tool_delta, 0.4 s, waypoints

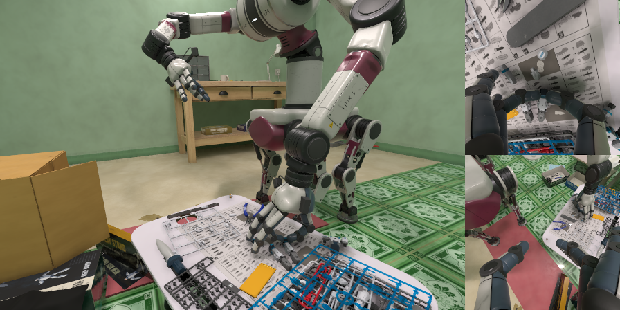R -100 -11 781, 66 74 -17, -21 -3 -98, 44, tips 0 -32 145, 23 102 129, 0 30 147, -23 100 132. L 113 329 463, -18 98 -4, 96 19 19, 6, tips 0 14 129, 23 -77 145, 0 -10 131, -23 -78 145. Camera 608, -1 24 97, 100 3 0

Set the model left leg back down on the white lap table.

R499500500500500500501t500499499i500499500m500501500r500504496 L500499501499500500499t500501500i500499500m500499500r500500500
